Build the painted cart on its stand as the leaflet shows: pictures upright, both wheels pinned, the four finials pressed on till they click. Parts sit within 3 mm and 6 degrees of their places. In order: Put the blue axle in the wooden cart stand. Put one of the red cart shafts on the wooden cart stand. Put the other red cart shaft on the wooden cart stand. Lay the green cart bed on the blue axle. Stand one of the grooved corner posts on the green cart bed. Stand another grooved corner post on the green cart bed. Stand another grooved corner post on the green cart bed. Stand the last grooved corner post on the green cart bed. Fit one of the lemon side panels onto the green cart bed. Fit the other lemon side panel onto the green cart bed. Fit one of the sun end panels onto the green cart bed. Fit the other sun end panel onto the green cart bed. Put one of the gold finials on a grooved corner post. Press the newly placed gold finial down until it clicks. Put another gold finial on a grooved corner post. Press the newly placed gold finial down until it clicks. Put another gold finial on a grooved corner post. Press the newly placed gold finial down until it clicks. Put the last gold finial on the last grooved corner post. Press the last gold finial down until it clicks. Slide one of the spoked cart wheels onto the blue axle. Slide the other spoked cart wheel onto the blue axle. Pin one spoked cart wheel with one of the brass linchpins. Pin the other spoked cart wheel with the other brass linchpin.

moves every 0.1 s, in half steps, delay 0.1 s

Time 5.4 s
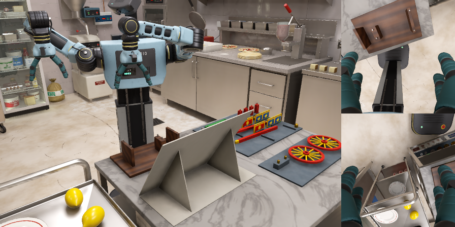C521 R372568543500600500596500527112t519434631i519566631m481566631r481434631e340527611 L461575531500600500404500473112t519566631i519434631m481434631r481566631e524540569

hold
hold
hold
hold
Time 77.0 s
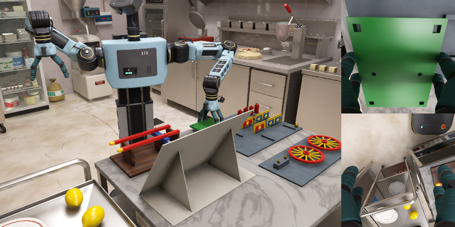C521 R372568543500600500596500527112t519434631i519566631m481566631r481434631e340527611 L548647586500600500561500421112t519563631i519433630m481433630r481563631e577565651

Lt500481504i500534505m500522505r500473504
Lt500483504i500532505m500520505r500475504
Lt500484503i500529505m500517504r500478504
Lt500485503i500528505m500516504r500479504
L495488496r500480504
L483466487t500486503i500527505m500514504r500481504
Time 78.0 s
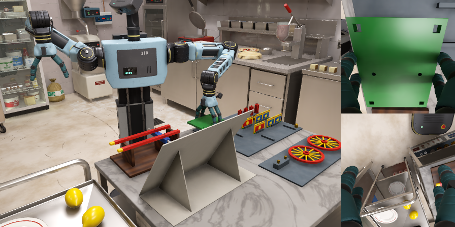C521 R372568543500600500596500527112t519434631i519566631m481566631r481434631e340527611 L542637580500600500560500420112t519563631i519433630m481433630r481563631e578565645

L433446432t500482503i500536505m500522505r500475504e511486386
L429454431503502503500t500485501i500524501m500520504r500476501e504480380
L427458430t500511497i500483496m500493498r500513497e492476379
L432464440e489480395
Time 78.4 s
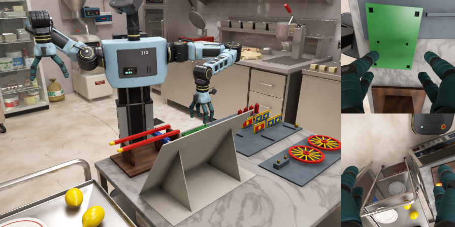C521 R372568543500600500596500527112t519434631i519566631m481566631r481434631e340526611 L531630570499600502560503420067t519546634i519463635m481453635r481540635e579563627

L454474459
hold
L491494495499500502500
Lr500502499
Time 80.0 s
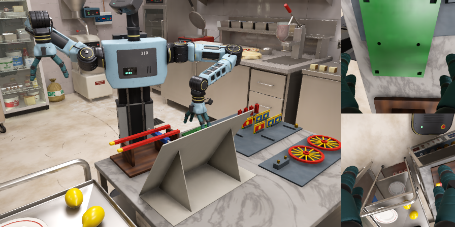C521 R372568543500600500596500527112t519434631i519566631m481566631r481434631e340527611 L529647574499600502555503416112t519575626i519425626m481425626r481575626e579568625

hold
hold
L499500502
hold
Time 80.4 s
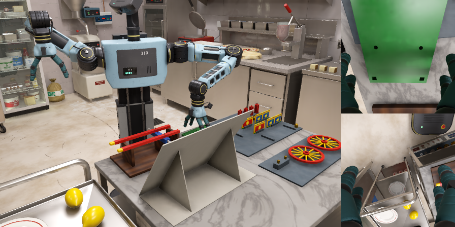C521 R372568543500600500596500527112t519434631i519566631m481566631r481434631e340527611 L529650574499600501554501416112t519575626i519425626m481425626r481575626e579569625

L499500502
L501510502
L501520502
L501528502
L499530502e498506487
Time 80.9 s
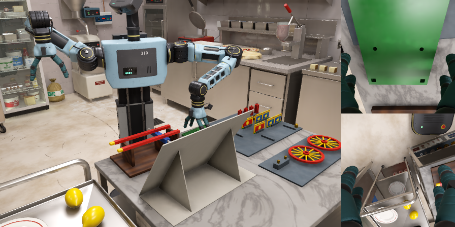C521 R372568543500600500596500527112t519434631i519566631m481566631r481434631e340527611 L529652574499600501554501416112t519575626i519425626m481425626r481575626e579569625

L499526502498500499500e498500487
L499520502e497502489
hold
hold
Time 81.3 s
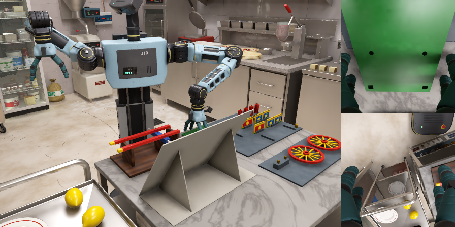C521 R372569543500600500596500527112t519434631i519566631m481566631r481434631e340527611 L529656574499600501554501416112t519575626i519425626m481425626r481575626e579570623

L501502502
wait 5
L499498504
hold
hold
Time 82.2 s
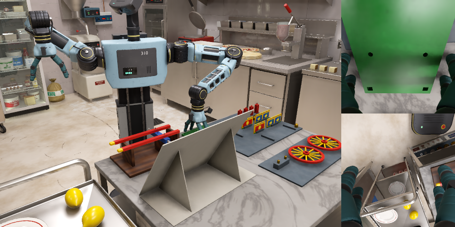C521 R372568543500600500596500527112t519434631i519566631m481566631r481434631e340527611 L529656574499600500554501416112t519575626i519425626m481425626r481575626e579570623

hold
Lt500488505i500505503m500505503r500495503
Li500512505m500512505r500489505
Li500511505
Lt500494502r500492503
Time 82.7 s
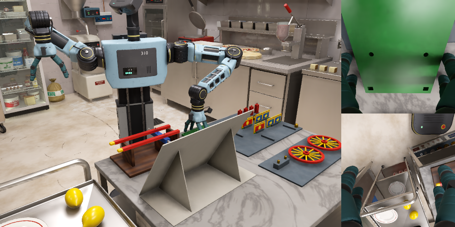C521 R372568543500600500596500527112t519434631i519566631m481566631r481434631e340527611 L529656574499600500554501416112t519566630i519431629m481431629r481569629e579570623

Lt499493503i500508503m500507502
Lt499491503i500512504m500510503r500495501
Lt499489504i500516504m500513504r500493501
Lt500487504r500492502
Lt500485505i500516505r500490503
Lt500483505m500513505r500488504
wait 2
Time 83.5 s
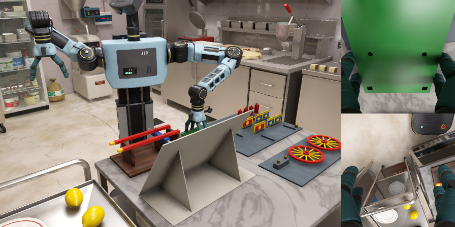C521 R372569543500600500596500527112t519434631i519566631m481566631r481434631e340527611 L529656574500600500554500416112t518564632i519432630m481433630r481564631e579570623

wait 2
L499490504
L499474504500500500500
L499458502
L499448502
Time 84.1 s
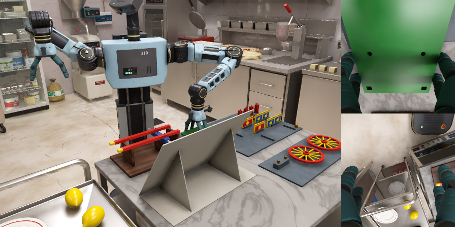C521 R372568543500600500596500527112t519434631i519566631m481566631r481434631e340527611 L529653574500600500554500416112t518563632i519432630m481432630r481563631e579569625

L499458502
hold
L499488502
hold
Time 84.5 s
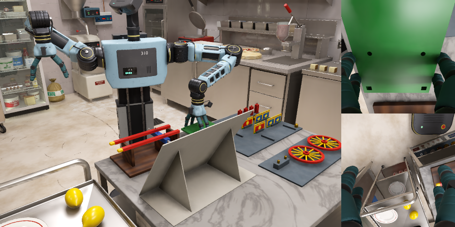C521 R372568543500600500596500527112t519434631i519566631m481566631r481434631e340527611 L529648574500600500554500416112t518563632i519432630m481432630r481563631e579568626

hold
hold
L499492502
L498486499
L495474496
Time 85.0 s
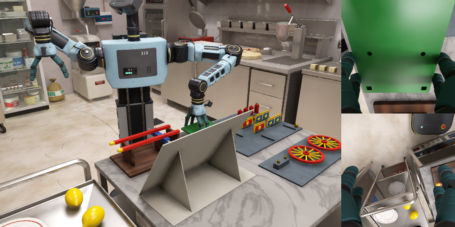C521 R372568543500600500596500527112t519434631i519566631m481566631r481434631e340527611 L529647574500600500554500416112t518563632i519432630m481432630r481563631e579568626

L492464493498498499500
L486452490498498501500
L481442486
L476436482
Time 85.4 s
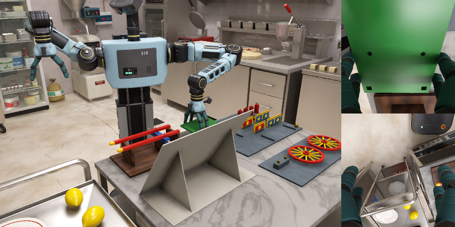C521 R372568543500600500596500527112t519434631i519566631m481566631r481434631e340527611 L527640572499600499555500416112t518563632i519432630m481432630r481563631e579566626

L471432479498498501500
L468432476
L464432473497498503500
L464440473e492476458
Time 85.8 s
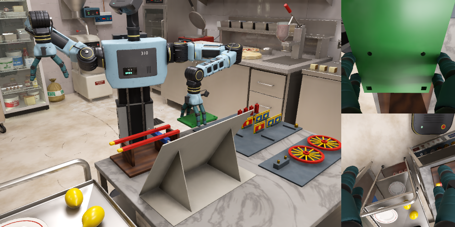C521 R372568543500600500596500527112t519434631i519566631m481566631r481434631e340527611 L523630568499600498556499417112t518563632i519432630m481432630r481563631e579564621

L464448473e492478456
L468460474499500502500e492480458
L473472479e492486464
L481484486e495492475
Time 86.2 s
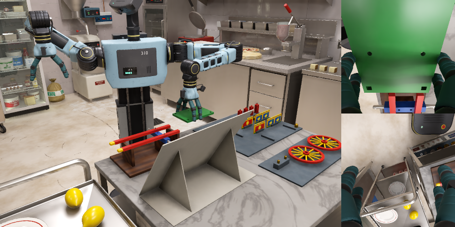C521 R372568543500600500596500527112t519434631i519566631m481566631r481434631e340527611 L517623564497600498556499417112t518563632i519432630m481432630r481563631e577561614

Le498494487
hold
hold
hold
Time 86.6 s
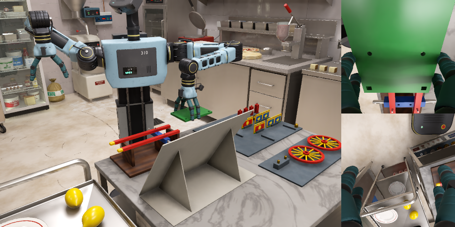C521 R372568543500600500596500527112t519434631i519566631m481566631r481434631e339527611 L516622563497600497556500417112t518563632i519432630m481432630r481563631e577560613

hold
L492498493
L478498483
L456498464499498502500
L437498446
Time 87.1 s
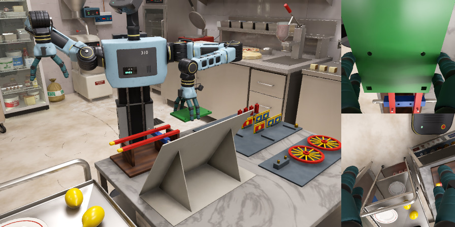C521 R372568543500600500596500527112t519434631i519566631m481566631r481434631e339526611 L514622562497600498556500417112t518563632i519432630m481432630r481563631e575560608

L417498429
L403498419498500501500e430494383
L395500412497500503500e418494384
L393502410
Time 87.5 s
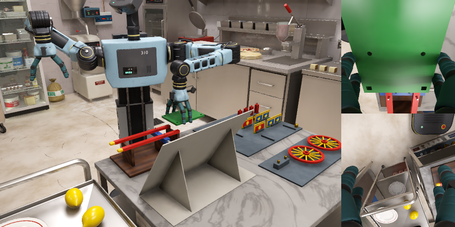C521 R372569543500600500596500527112t519434631i519566631m481566631r481434631e340527611 L502622550497600498556500417112t518563632i519432630m481432630r481563631e566559591

L396504413495498503500
L405506420495498503500
L420510432
L438512448
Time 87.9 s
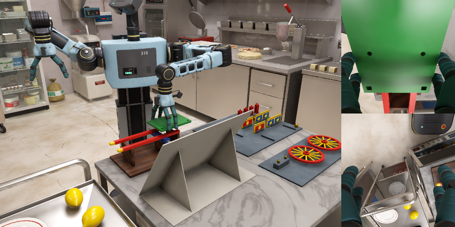C521 R372569543500600500596500527112t519434631i519566631m481566631r481434631e340527611 L486623537496600497557500418112t518563632i519432630m481432630r481563631e552560577

L460510467
L480506484
hold
hold
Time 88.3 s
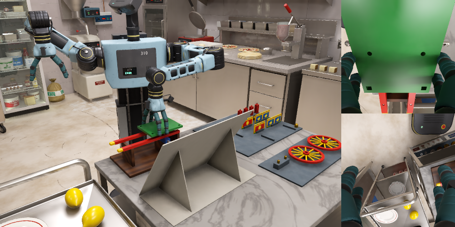C521 R372569543500600500596500527112t519434631i519566631m481566631r481434631e340527612 L480625531495600496557500418112t518563632i519432630m481432630r481563631e547561574

hold
hold
L501502502
L501506502
L501506502
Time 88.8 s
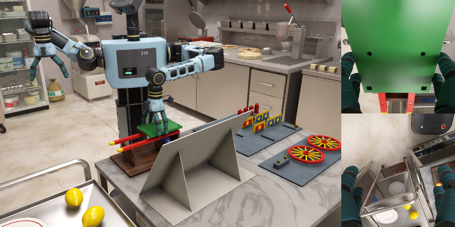C521 R372569543500600500596500527112t519434631i519566631m481566631r481434631e340527611 L479625531495600496557499418112t518563632i519432630m481432630r481563631e547561574

hold
hold
hold
hold
L501500502
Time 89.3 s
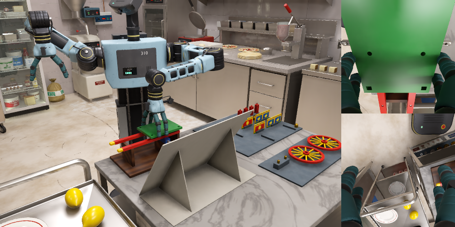C521 R372569543500600500596500527112t519434631i519566631m481566631r481434631e340527611 L479626531495600496557499418112t518563632i519432630m481432630r481563631e547561574

L501502502
L501508502
L501510502
L501514502
L501514502
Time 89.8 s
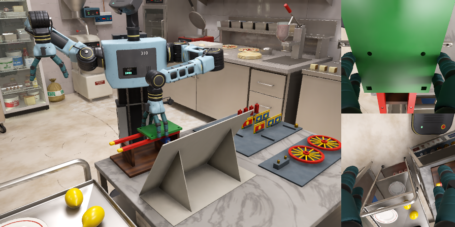C521 R372569543500600500596500527112t519434631i519566631m481566631r481434631e340527611 L479628531495600496557499418112t518563632i519432630m481432630r481563631e547562574

L501510502
hold
hold
hold
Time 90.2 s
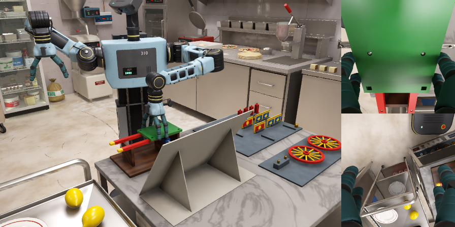C521 R372569543500600500596500527112t519434631i519566631m481566631r481434631e340527611 L479629531495600496557499418112t518563632i519432630m481432630r481563631e547563574

hold
hold
L503500503
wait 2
Lt500508497i500496498m500495498r500506498
Lt500514494i500494497m500492496r500507498
Lt500516493i500492496m500489494r500508497
L501500502t500510496i500494497m500493496r500506498
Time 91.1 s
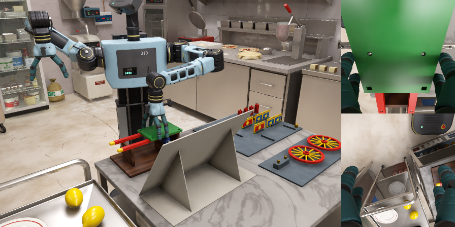C521 R372569543500600500596500527112t519434631i519566631m481566631r481434631e340527611 L480630531495600496557500418112t518572629i519429628m481428628r481567630e547563574

Lt500499500i500499500m500500501r500504498
Lt500494503i500503502m500504503r500502500
Lm500505503
hold
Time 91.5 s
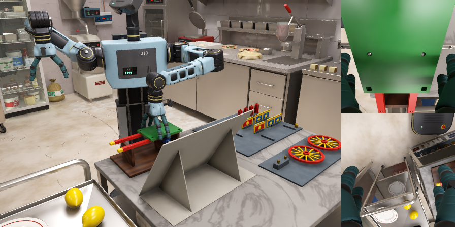C521 R372569543500600500596500527112t519434631i519566631m481566631r481434631e340527611 L480630531495600496557499418112t518574628i519426627m481426628r481572628e547563574

hold
hold
L500474506495500494500
L498452514489500488500
L488452540481500480500
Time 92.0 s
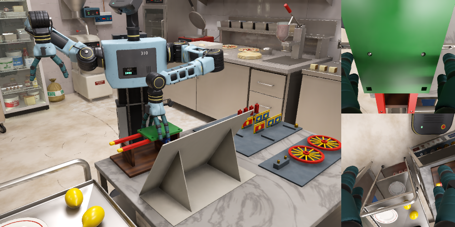C521 R372569543500600500596500527112t519434631i519566631m481566631r481434631e340527611 L480628531496600495557498418112t518572629i519428628m481428629r481572629e547561574

L482474561480498477500
L491510539486498485500
L504534499499500498500
L514518467513500514500
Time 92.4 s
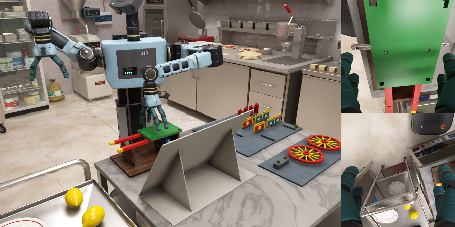C521 R371569543500600500596500527112t519434631i519566631m481566631r481434631e340527611 L478625537506599485557484419112t518572629i519428628m481428629r481572629e545558573

L517488457520502523500
L513474469517502522500
L509476484511500514500
hold
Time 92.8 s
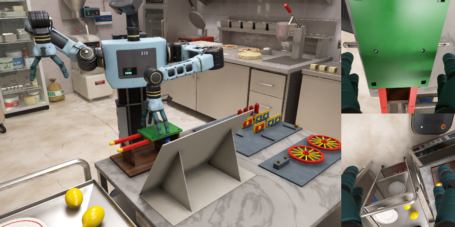C521 R372569543500600500596500527112t519434631i519566631m481566631r481434631e340527611 L480625532496600494557497418112t518572629i519428628m481428629r481572629e547560574

L502494501501500502500
hold
L502500501
hold
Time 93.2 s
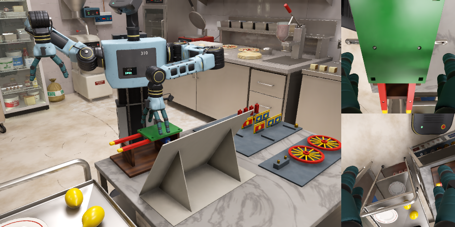C521 R372569543500600500596500527112t519434631i519566631m481566631r481434631e340527611 L480624531495600496557499418112t518572629i519428628m481428629r481572629e547561574

L503496503t500490502i500508503m500511502r500488502
L510472509t500482502i500514502m500517502r500482502
L522448517502500501500t500485502i500514503m500515502
L552436534504498501500t500487500i500512501m500513500r500487500e547468537
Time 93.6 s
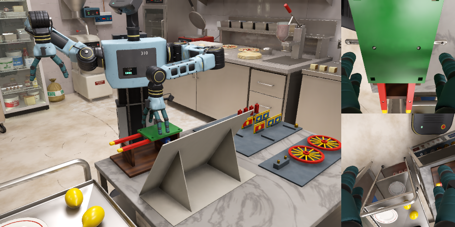C521 R372569543500600500596500527112t519434631i519566631m481566631r481434631e340527611 L480622532495600496557499418106t518559631i519437631m481439631r481560631e549559575

L586440555506498502500t500488500i500513500m500512500r500488500e577470564
L618454574505498504500t500488500i500512500m500512500r500488500
L638470589508500502500t500488500i500511500m500512500r500488500
L649484596508500502500t500488500i500512500m500512500r500488500
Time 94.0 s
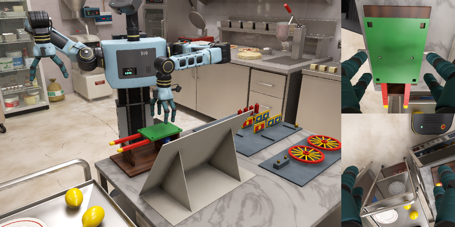C521 R372569543501600500596499527112t519434631i519566631m481566631r481434631e340527611 L493613539493600497558502419078t518545631i519451631m481453631r481546631e562556587

L652494599510500503500t500488500i500512500m500512500r500488500
L651500601510498501500t500488500i500511500m500512500r500488500
L651504603t500488500i500512500m500512500r500488500
L651506603507498498500t500495500i500512500m500512500r500488500
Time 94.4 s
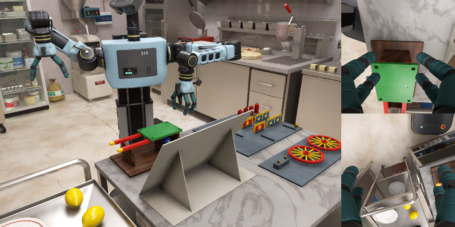C521 R372568543500600500596499527112t519434631i519566631m481566631r481434631e340527611 L517612554491600500558505419051t518531631i519463631m481466631r481533631e576558612

L651510603507498498500t500495500i500512500m500505500r500495500
L650514607t500497500i500505500m500505500r500495500
L647518608506498495500i500505500m500503500
L644520613504498495500t500495499i500508498m500510498r500490498
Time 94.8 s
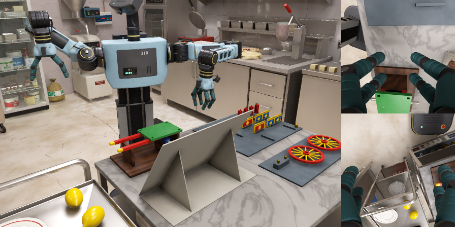C521 R372568543500600500596500527112t519434631i519566631m481566631r481434631e340527611 L540613569491600502559507420034t518524631i519474631m481474631r481525631e579562639

L638522618502498492500t500499500i500502500m500501500r500499500e456524662
L634526625500498492500i500501500m500501500e442524654
L629528628500498492500m500498501e432522645
L626532629500498492500e425520626
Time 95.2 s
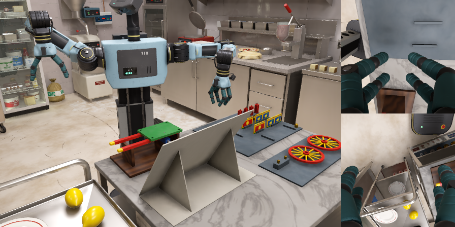C521 R372568543500600500596500527112t519434631i519566631m481566631r481434631e340527611 L562617587494600502560505420029t518522631i519478631m481478631r481522631e572566664

L623538628498498491500m500499500
L612550621498498491500
L597562608498498491500
L572574582e458502544
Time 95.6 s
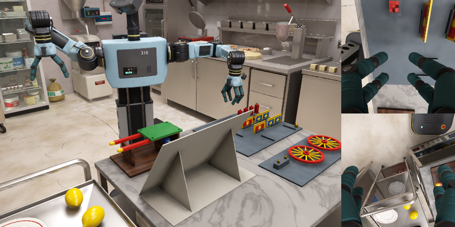C521 R372568544500600500596500527112t519434631i519566631m481566631r481434631e340527611 L580623605497600501562502421029t518523631i519477631m481477631r481523631e561567680

L547578553500500494500e474508526
L524562530e489506509
hold
hold
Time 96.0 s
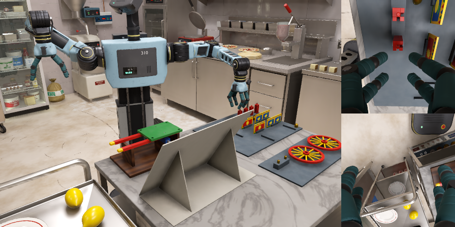C521 R372568544500600500596500527112t519434631i519566631m481566631r481434631e340527611 L588634614499600500562500421029t518523631i519477631m481477631r481523631e558568683

hold
hold
hold
L500500500
